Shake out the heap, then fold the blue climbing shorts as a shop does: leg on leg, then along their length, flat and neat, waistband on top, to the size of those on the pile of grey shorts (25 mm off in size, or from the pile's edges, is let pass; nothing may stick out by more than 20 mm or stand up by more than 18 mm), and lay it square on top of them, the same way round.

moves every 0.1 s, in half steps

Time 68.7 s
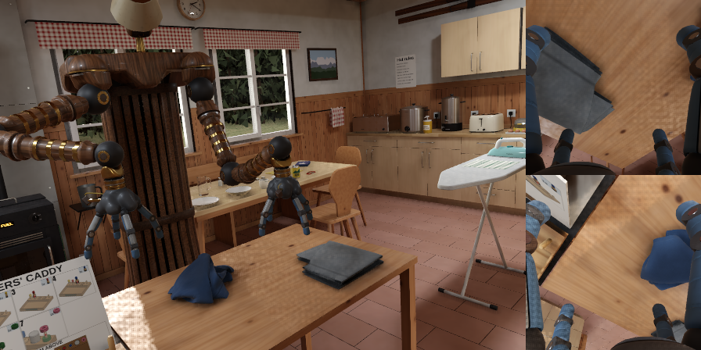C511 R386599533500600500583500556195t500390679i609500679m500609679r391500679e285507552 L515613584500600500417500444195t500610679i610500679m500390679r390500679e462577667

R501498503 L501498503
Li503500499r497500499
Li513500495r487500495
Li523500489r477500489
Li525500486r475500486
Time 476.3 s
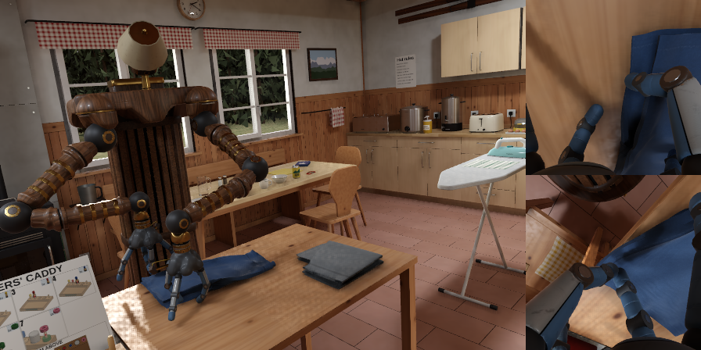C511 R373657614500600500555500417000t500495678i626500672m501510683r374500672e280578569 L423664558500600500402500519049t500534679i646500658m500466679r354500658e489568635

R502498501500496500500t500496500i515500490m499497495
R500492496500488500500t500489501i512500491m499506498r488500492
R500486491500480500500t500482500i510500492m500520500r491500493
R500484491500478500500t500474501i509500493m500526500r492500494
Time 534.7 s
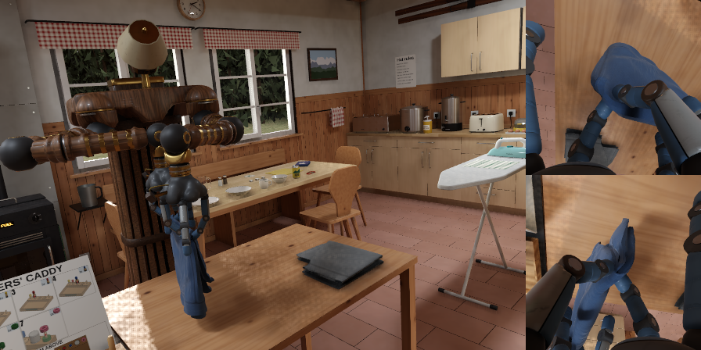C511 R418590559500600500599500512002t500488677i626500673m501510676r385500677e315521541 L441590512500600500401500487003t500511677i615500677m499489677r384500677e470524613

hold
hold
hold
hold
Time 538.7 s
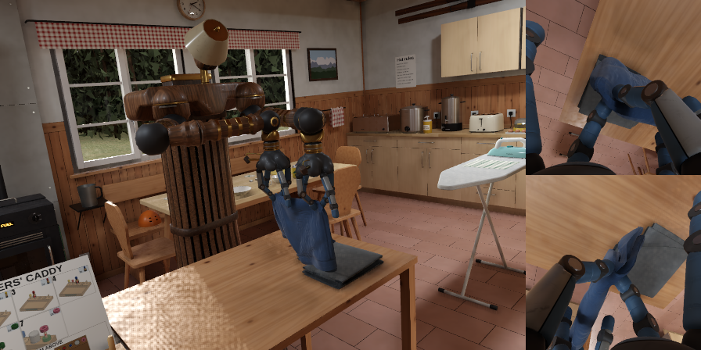C511 R508590599500600500594500533002t500488677i626500673m500510676r385500677e412521559 L541590557501600500406500467003t500511677i615500677m499489677r384500677e547524663

hold
R501498506
L501496506
hold
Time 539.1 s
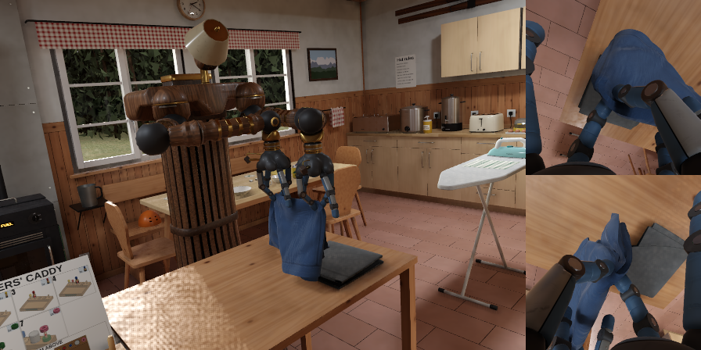C511 R508590599500600500594500533002t500488677i626500673m500510676r385500677e412521559 L541591558501600499406501467003t500511677i615500677m499489677r384500677e548524663

hold
hold
hold
hold
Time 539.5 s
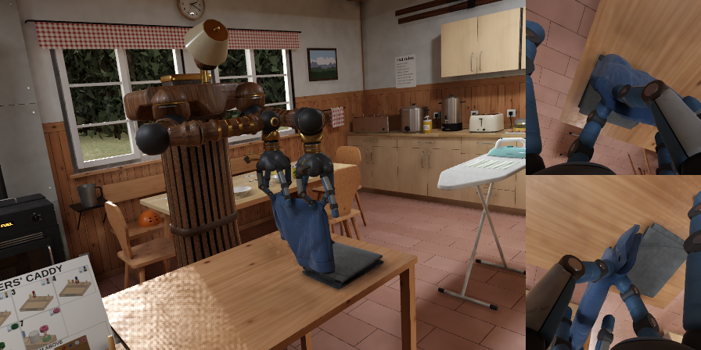C511 R508590599500600500594500533002t500488677i626500673m500510676r385500677e412521559 L541591557501600499406501467003t500511677i615500677m499489677r384500677e548524663

hold
hold
hold
hold
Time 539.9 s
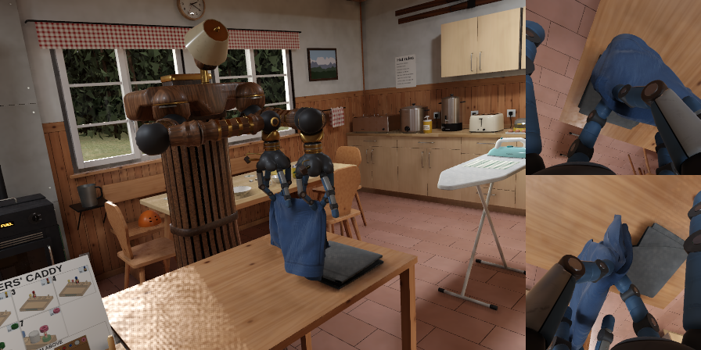C511 R508590599500600500594500533002t500488677i626500673m500510676r385500677e412521559 L541591557501600499406501467003t500511677i615500677m499489677r384500677e548524663

hold
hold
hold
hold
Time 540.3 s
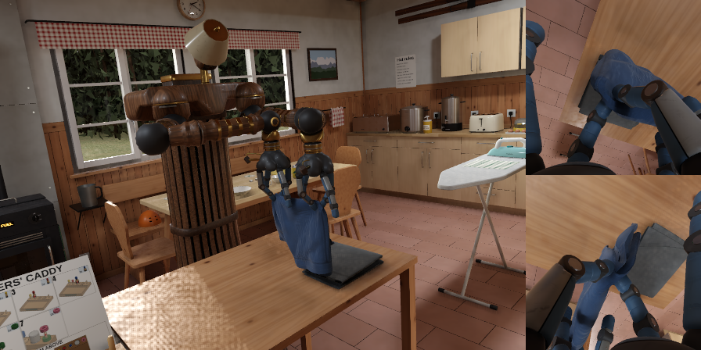C511 R508590599500600500594500533002t500488677i626500673m500510676r385500677e412521559 L541591558501600499406501467003t500511677i615500677m499489677r384500677e548524663

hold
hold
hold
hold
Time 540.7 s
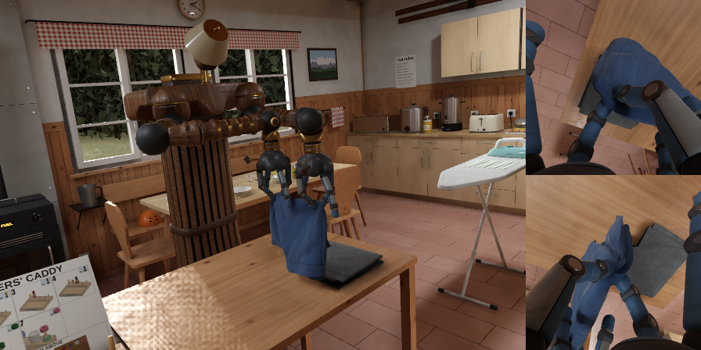C511 R508590599500600500594500533002t500488677i626500673m500510676r385500677e412521559 L541591557501600499406501467003t500511677i615500677m499489677r384500677e548524663

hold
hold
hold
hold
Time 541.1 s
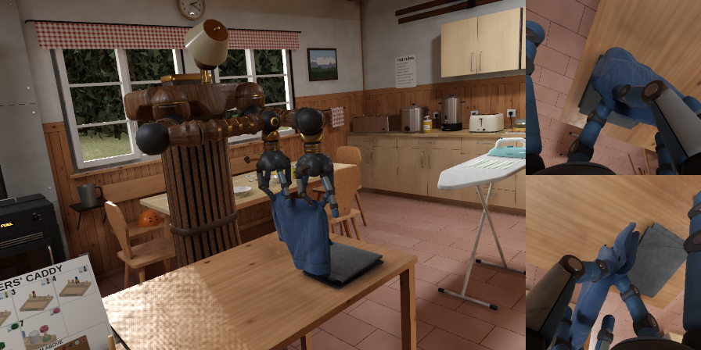C511 R508590599500600500594500533002t500488677i626500673m500510676r385500677e412521559 L541591558501600499406501467003t500511677i615500677m499489677r384500677e548524663

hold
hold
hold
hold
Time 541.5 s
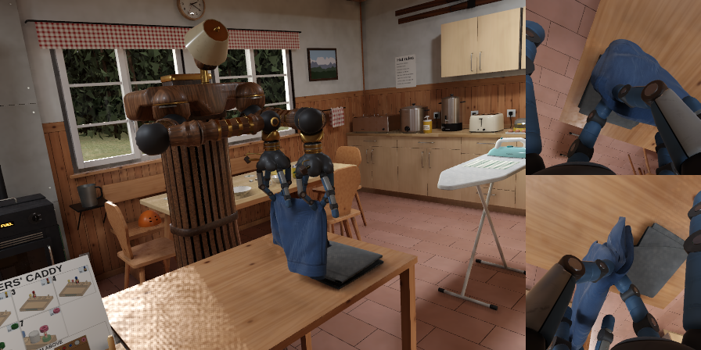C511 R508590599500600500594500533002t500488677i626500673m500510676r385500677e412521559 L541591557501600499406501467003t500511677i615500677m499489677r384500677e548524663

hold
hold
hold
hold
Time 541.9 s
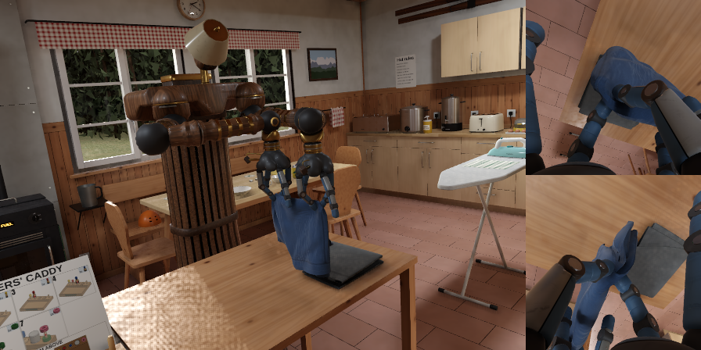C511 R508590599500600500594500533002t500488677i626500673m500510676r385500677e412521559 L541591558501600499406501467003t500511677i615500677m499489677r384500677e548524663

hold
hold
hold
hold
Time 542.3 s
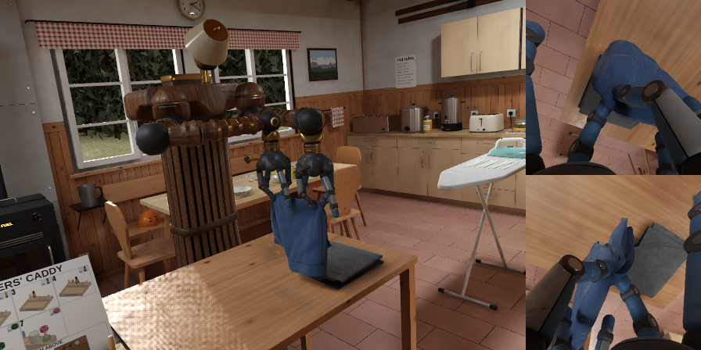C511 R508590599500600500594500533002t500488677i626500673m500510676r385500677e412521559 L541591557501600499406501467003t500511677i615500677m499489677r384500677e548524663

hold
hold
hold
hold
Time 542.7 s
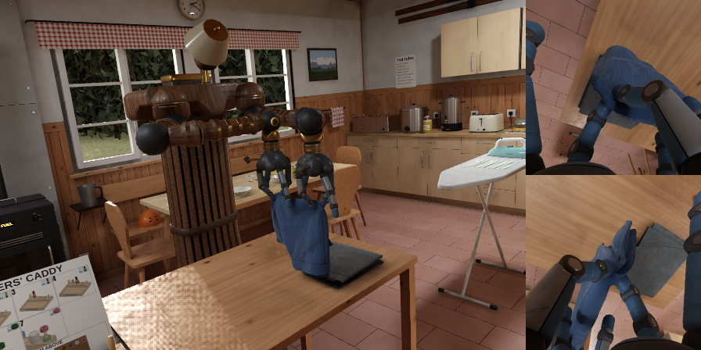C511 R508590599500600500594500533002t500488677i626500673m500510676r385500677e412521559 L541591558501600499406501467003t500511677i615500677m499489677r384500677e548524663

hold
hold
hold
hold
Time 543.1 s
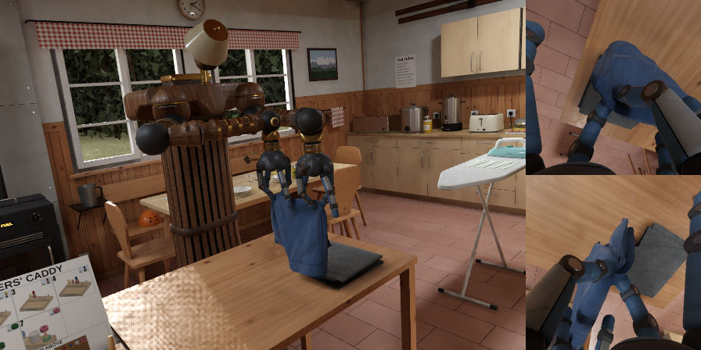C511 R508590599500600500594500533002t500488677i626500673m500510676r385500677e412521559 L541591557501600499406501467003t500511677i615500677m499489677r384500677e548524663

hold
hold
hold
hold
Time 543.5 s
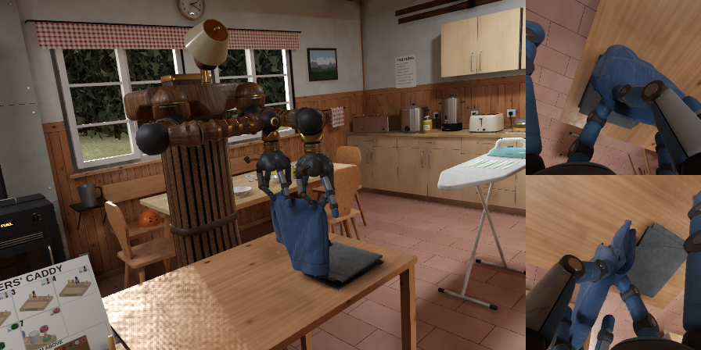C511 R508590599500600500594500533002t500488677i626500673m500510676r385500677e412521559 L541591558501600499406501467003t500511677i615500677m499489677r384500677e548524663

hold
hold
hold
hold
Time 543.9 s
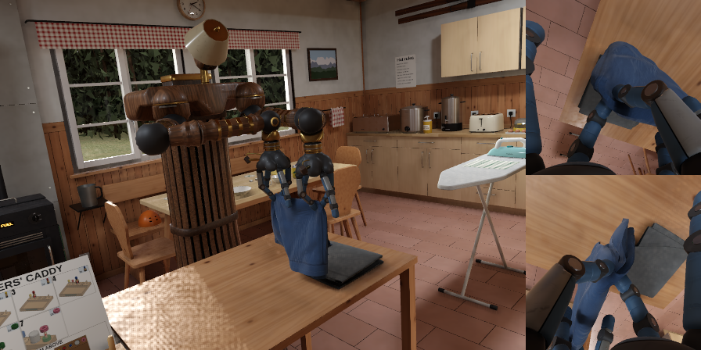C511 R508590599500600500594500533002t500488677i626500673m500510676r385500677e412521559 L541591557501600499406501467003t500511677i615500677m499489677r384500677e548524663

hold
Le484486491
Le484474491
Le484462491
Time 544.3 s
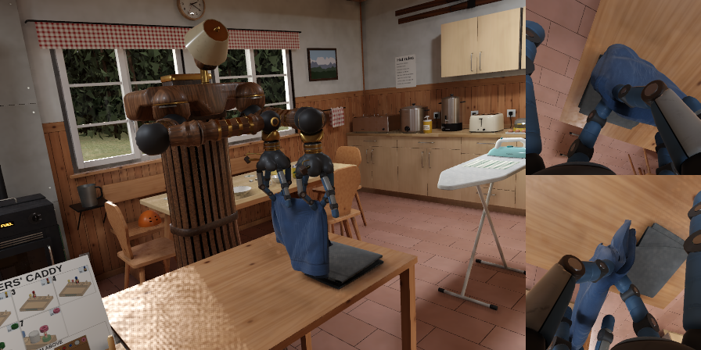C511 R508590599500600500594500533002t500488677i626500673m500510676r385500677e412521559 L541590557501600499406501467003t500511677i615500677m499489677r384500677e548524663

Le484450491
Le484446491
Le484446491
Le484446491
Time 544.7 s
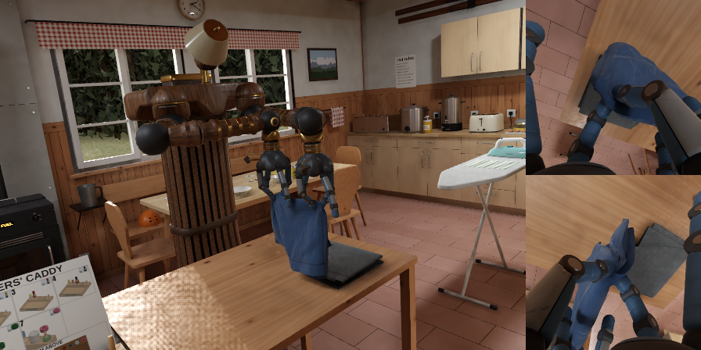C511 R508590599500600500594500533002t500488677i626500673m500510676r385500677e412521559 L541591557501600499406501467003t500511677i615500677m499489677r384500677e548524663

Le484446491
Le484446491
R499500504 L502500504
R502508504499498502500 L504508505499500502500
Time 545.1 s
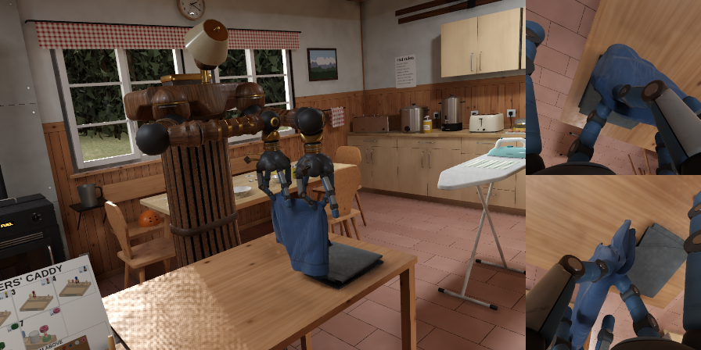C511 R508591599500600500594500533002t500488677i626500673m500510676r385500677e412521559 L541591557501600499406500467003t500511677i615500677m499489677r384500677e548524663

R505516504 L506514505498498503500
R506518505499498502500 L510516507
R508518506498498503500e506508499 L511518509499498502500e480396490
R508520509 L510520510e486396489
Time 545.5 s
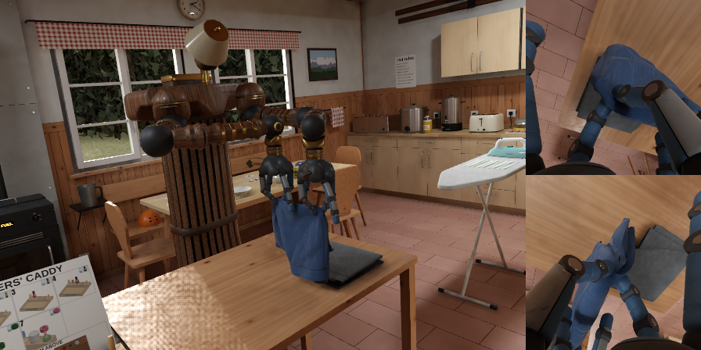C511 R510596599498600499594502534002t500488677i626500673m500510676r385500677e414523559 L541596558499600499406499467003t500511677i615500677m499489677r384500677e549523664

R508520509498498503500 L523516513498496503500e492424494
R510520510 L532520517e503472500
R513524513499500504500 L525522517496498505500e510514503
R516526515499500504500e534514506 L521522516498498506500e512526504
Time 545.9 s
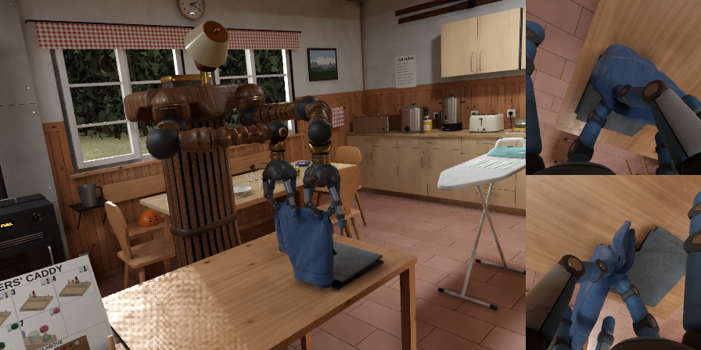C511 R512602601496600498594505535002t500488677i626500673m500510676r385500677e419525560 L546602560497600498406496465003t500511677i615500677m499489677r384500677e551513666

R520528520498500506500 L523528520497500508500e520528507
R523526523496500505500 L525526524495500506500e520522513
R525534529498500506500e553518513 L527534528498500506500e521530516
R530530530497500508500 L531528529497500508500
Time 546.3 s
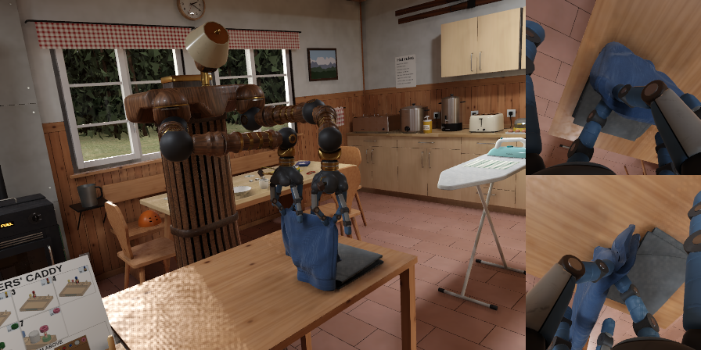C511 R518608605491600497593509535002t500488677i626500673m500510676r385500677e429529562 L551608565491600496407491465003t500511677i615500677m499489676r384500677e558518670

R531530529497500508500 L533528530495500506500
R530536530498500506500 L531536532498500506500
R529532527496500505500 L529528525498500506500
R526530525498500506500 L526528525497500508500
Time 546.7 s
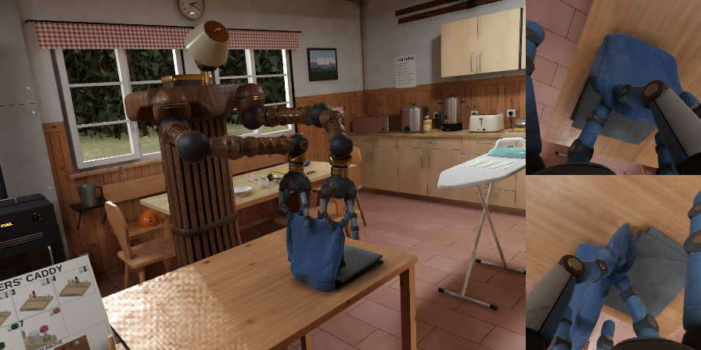C511 R524616611486599495593515535002t500488677i626500673m500510676r385500677e441532566 L558616570487599494407485465003t500512678i615500677m499489676r384500677e565522676

R525528527498500506500 L526528525497500508500
R527528528497500508500 L528528526497500508500e513526513
R527528528497500508500 L528528526497500508500
R528530526498498506500 L528526526495500506500m501538468
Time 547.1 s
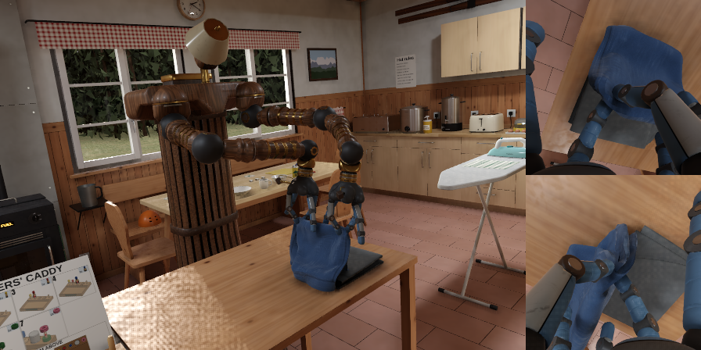C511 R530622616480598493592521534002t500488677i626500673m500510676r385500677e452534571 L564622575481598492408479466003t500512678i615500677m499489676r384500677e570527682

R528530526496498505500 L528530526498500506500
R526528525495500506500 L527524523498500506500
R523528525497500508500 L526526525497500508500
R523528525498500506500 L526526525497500508500
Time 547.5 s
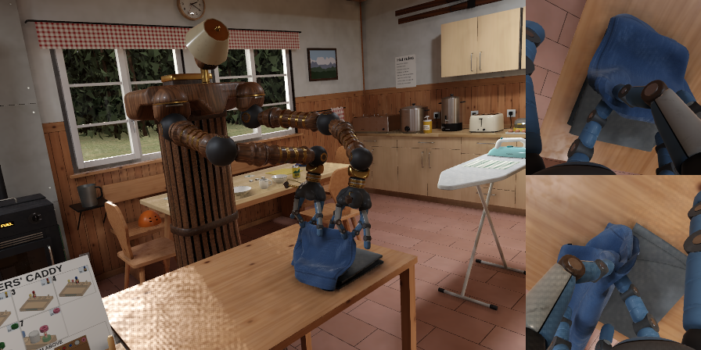C511 R536629621475596491590527534002t500488677i626500673m500510676r385500677e463538577 L570629580476596490410474466003t500512678i615500677m499489676r384500677e575533688

R526526525498500506500 L526524525498500506500
R526526525497500508500e549512538 L525524524498500506500
R525526524497500508500 L526524522497500508500e500526503
R525524524496500505500 L526524522497500508500
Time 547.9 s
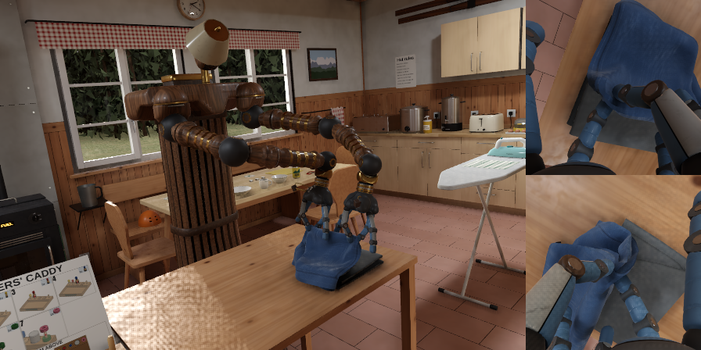C511 R542635625470595489589532533002t500488677i626500673m500510676r385500677e473541585 L576635585470595488411468467003t500512678i615500677m499489676r384500677e577538692

R525526524498500506500 L525522524497500508500
R525526524497500508500 L525524524497500508500
R525526524497500508500 L526526525497500508500
R523526525497500508500 L525524524498500506500
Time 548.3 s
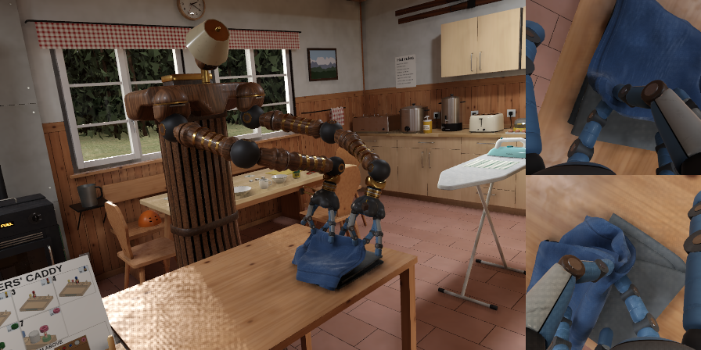C511 R548641630464592487586538533002t500488677i626500673m500510676r385500677e482545594 L582641590465592486413462468003t500512678i615500677m499490676r384500677e579544696

R523524523497500508500 L525524524498500506500
R523522523496500505500 L521522521497500508500
R521522521496500505500e538512552 L523518520497500508500
R520520520497500508500e537512556 L521516519498500506500
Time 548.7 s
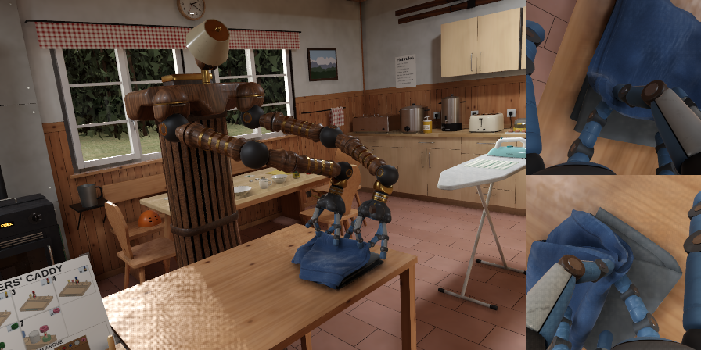C511 R553646635459590484584544531002t500488677i626500673m500510676r385500677e490549605 L587646594459590484416456469003t500512678i615500677m499490676r384500677e579549699

R518516519498500506500e535510552 L518514519498500506500
R517514518499500504500e529512547 L515514517496500505500
R516510515498500503500 L513510515498500503500
R513510515498500503500 L513508515500500503500
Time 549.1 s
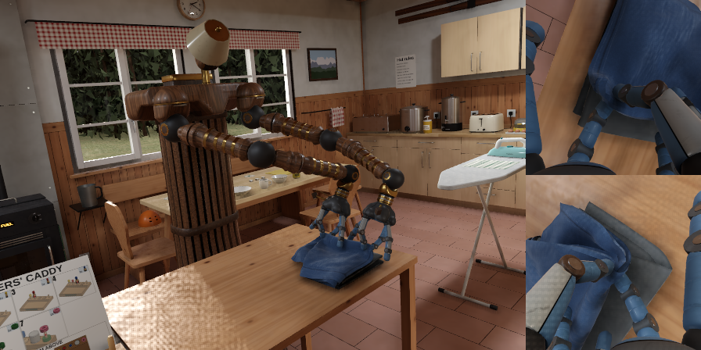C511 R558649638455588483582548531002t500488677i626500673m501510676r385500677e496551615 L591649598456588482418452470003t500512678i615500677m499490676r384500677e578553700

R512510514498498503500 L513508515499500504500
R512510514498498503500 L512508514
R510508513498500503500 L510506513498500503500
R510506513499500504500 L510504513e475504463
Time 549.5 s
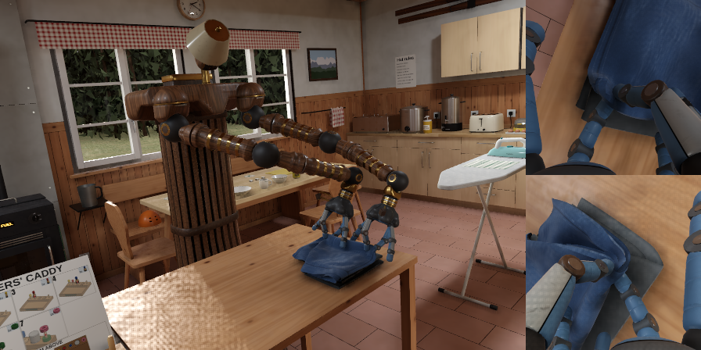C511 R561651641453586482581551530002t500488677i626500673m501510676r385500677e500553623 L595652600453586481419449470003t500512678i615500677m499490676r384500677e577556699

R507504510 L507502510500500503500e474502462
hold
hold
hold
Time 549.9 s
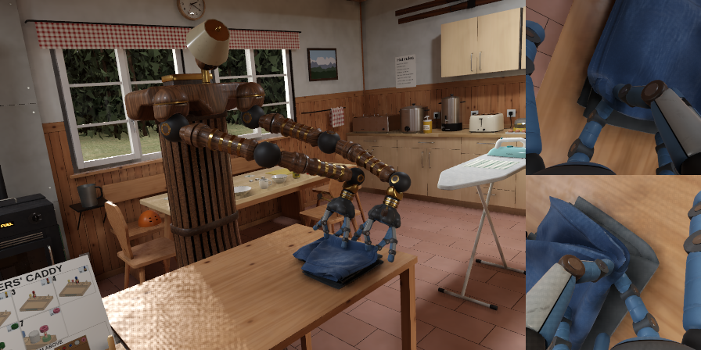C511 R562652642452586482580551531002t500488677i626500673m501510676r385500677e502553627 L596652601451585481420448470003t500512678i615500677m499490676r384500677e575555697

hold
R499498504 L498496506
R501500506499502502500 L501496508
R501502508 L500498510
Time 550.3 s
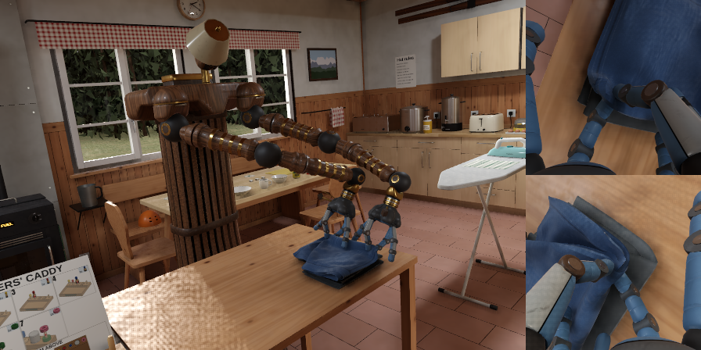C511 R563652642451585481580552530002t500488677i626500673m501510676r385500677e502554629 L596652602452585481420448470003t500512678i615500677m499490676r384500677e576556698

R500502510 L500498510
R500500510500502500500 L500498510500502500500
R501500508 L498498509
R501500508 L498498509
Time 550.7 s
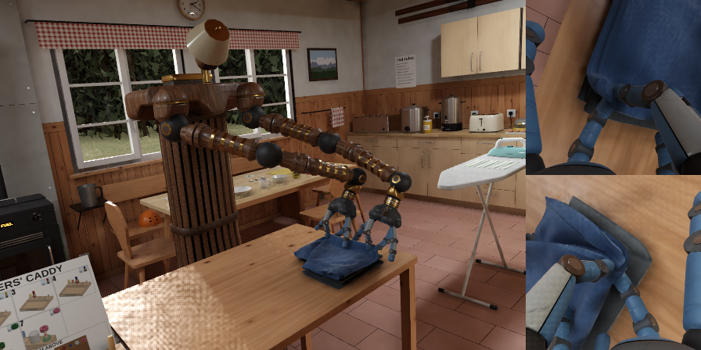C511 R564653644451585482580552529002t500488677i626500673m501510676r385500677e503554632 L597653603451585482420448471003t500512678i615500677m499490676r384500677e576556698

R500502510 L500498510500500500500e483500469
R500502510499502502500 L500500510e482500468
R500500507 L498498509e485506473
R498500506 L497498508e487510477
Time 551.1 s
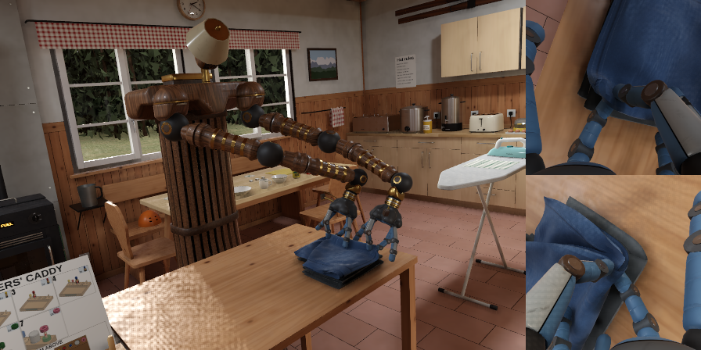C511 R565653645450585481580553528002t500488677i626500673m501510676r385500677e505555636 L598653604451585482420447471003t500512678i615500677m499490676r384500677e576555697

Le485508476
Le484510478
Le484508478
L495496504500500500500e487508477
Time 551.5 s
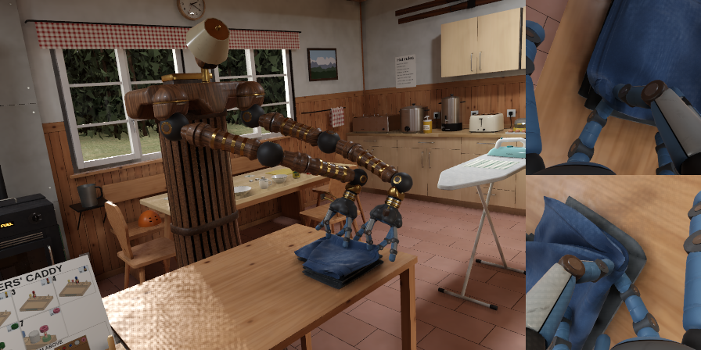C511 R565653646450585481580553528002t500488677i626500673m501510676r385500677e505555637 L598653604451585482420447471003t500512678i615500677m499490676r384500677e575555697

Le487506477
hold
hold
R498498506503500500500 L495496506
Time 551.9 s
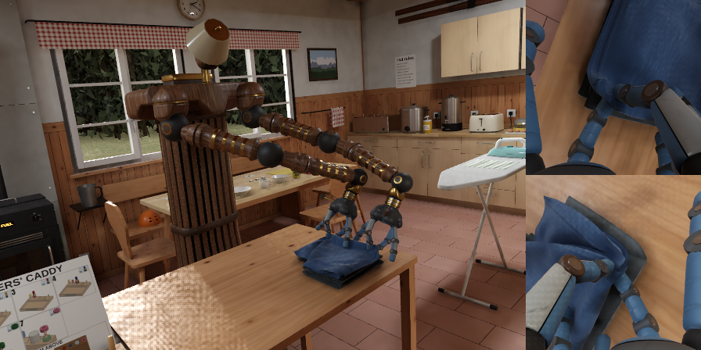C511 R565653646450585482580553528002t500488677i626500673m501510676r385500677e505555636 L598653605450585482420447471003t500512678i615500677m499490676r384500677e576555697

R498500509 L496498509
R500502510 L498500509
R501502508 L498500509
R500500507 L498498509500502500500
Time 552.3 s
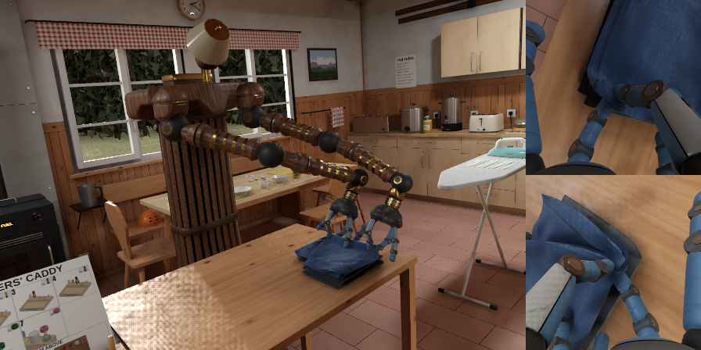C511 R566654647450585482580553528002t500488677i626500673m501510676r385500677e505555639 L599654606450585482420447471003t500512678i615500677m499490676r384500677e576555699

R498500509 L498498509
R500500507 L498500509
R500500507503500500500 L499500512
hold
